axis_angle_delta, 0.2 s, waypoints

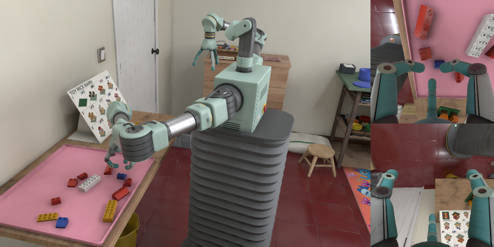R 327 -427 331, 0 0 -100, 35 94 0, 142, tips 0 -82 147, 71 41 147, -71 41 147. L 390 353 81, 0 0 -100, 74 67 0, 34, tips 0 25 132, 22 -12 132, -21 -13 132. Base. Camera -251 1230 777, 36 -83 -42, -91 -41 3

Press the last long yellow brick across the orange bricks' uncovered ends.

right position: 0.0 -0.1 0.0; rotation: -0.17 0.69 0.70 0.1
left position: -5.7 12.8 0.0; rotation: 0.03 -0.01 -1.00 13.1; gripper: 3.3; thumb: 0.0 0.0 -0.1; index: -0.1 0.0 0.0; middle: 0.1 0.1 0.0
base: -0.1 -0.1 0.0
